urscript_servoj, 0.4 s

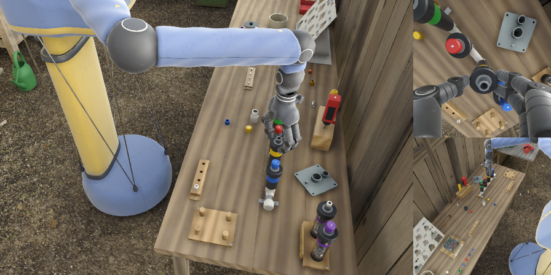R joints 81 52 -91 82 -81 -5 166, 825 -476 184, 1 0 -100, 69 -72 0, 45, tips 0 -33 176, 15 35 178, -15 34 178. Torso joints 869. Base. Camera 720 -1337 1019, -11 70 -70, 99 16 0
servoj([1.4123, 0.9121, -1.5848, 1.4317, -1.4115, -0.0849, 2.8898])
rq_move(179)
set_thumb([0.000, -0.033, 0.176])
set_index([0.015, 0.035, 0.178])
set_middle([-0.015, 0.034, 0.178])
set_torso([0.869])
set_base([0.000, 0.000, 0.0000])

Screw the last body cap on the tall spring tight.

servoj([1.4711, 0.9115, -1.6885, 1.4451, -1.3551, -0.0489, 2.7419])
rq_move(167)
set_thumb([0.000, -0.037, 0.176])
set_index([0.015, 0.039, 0.178])
set_middle([-0.015, 0.038, 0.178])
set_torso([0.872])
set_base([0.000, 0.000, -0.0002])
